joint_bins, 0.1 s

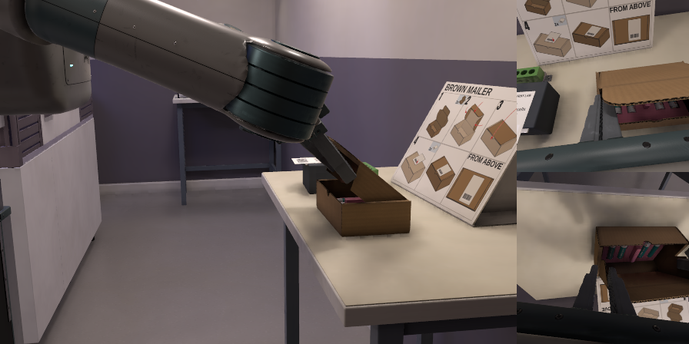R joints 67 27 -86 122 -149 85 96, 605 -11 128, 61 20 -77, -4 97 23, 20. L joints 76 43 -106 128 -162 83 103, 620 196 102, 73 4 -68, 7 -100 1, 2. Torso joints 828. Base. Camera 375 -1050 350, 6 98 -20, 100 -7 -2

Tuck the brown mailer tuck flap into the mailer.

126 134 134 126 141 115 124 40 128 128 128 128 128 128 128 0 128 128 128 128
